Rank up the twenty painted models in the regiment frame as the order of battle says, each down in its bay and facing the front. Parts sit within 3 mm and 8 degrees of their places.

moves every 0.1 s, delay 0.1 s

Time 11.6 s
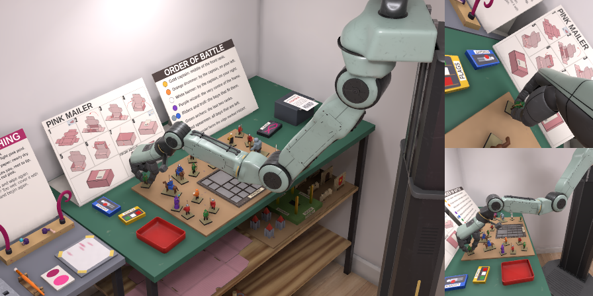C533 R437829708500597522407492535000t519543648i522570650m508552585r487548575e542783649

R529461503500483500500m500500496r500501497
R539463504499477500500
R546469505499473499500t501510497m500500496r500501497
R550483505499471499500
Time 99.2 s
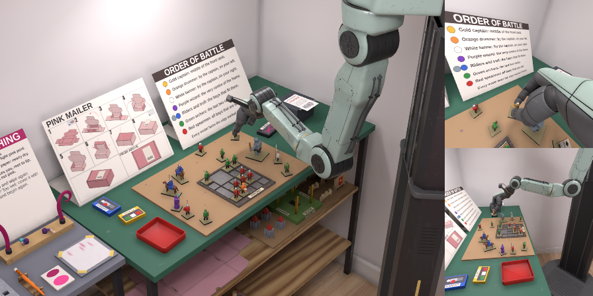C533 R514810751461591509515497599000t519543648i522570650m508554576r487552568e579768641

R505500484500475500500
R504501483499474500500
R503500483499473500500
R504500483500472500500
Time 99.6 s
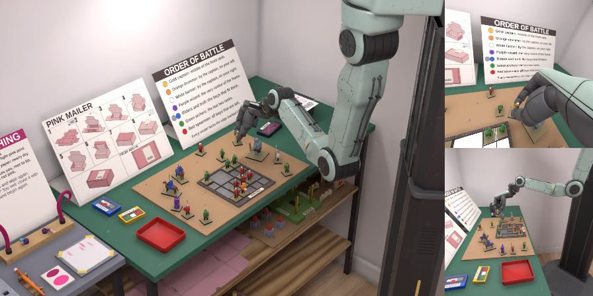C533 R516810743460592493477497597000t519543648i522570650m508554576r487552568e583768639

R504500481500469500500
R504500478499466500500
R504501477499465500500
R503501477499464500500
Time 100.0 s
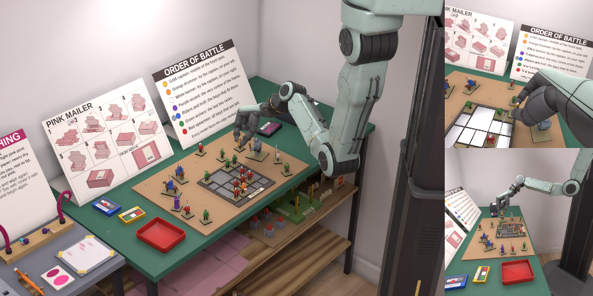C533 R517810733468592477436497576000t519543648i522570650m508554576r487552568e584767644

R503500476498464499500
R503500475498464499500
R503501475499464499500
R502500475499464499500
